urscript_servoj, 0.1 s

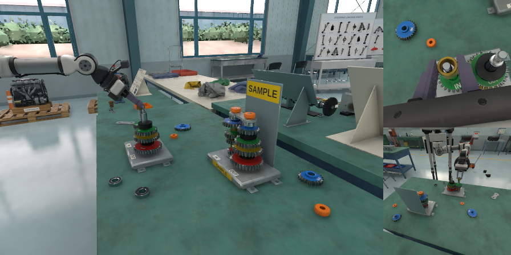R joints -100 95 88 121 90 44 -9, 711 221 196, 69 -19 -70, -26 -97 1, 29. Torso joints 640. Base. Camera 383 -542 389, 56 75 -35, 79 -61 -3
servoj([-1.7540, 1.6635, 1.5319, 2.1179, 1.5720, 0.7665, -0.1522])
rq_move(188)
set_torso([0.640])
set_base([0.000, 0.000, 0.0000])

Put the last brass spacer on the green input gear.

servoj([-1.7498, 1.6270, 1.6012, 2.1196, 1.6499, 0.7313, -0.1658])
rq_move(254)
set_base([0.000, 0.000, 0.0001])
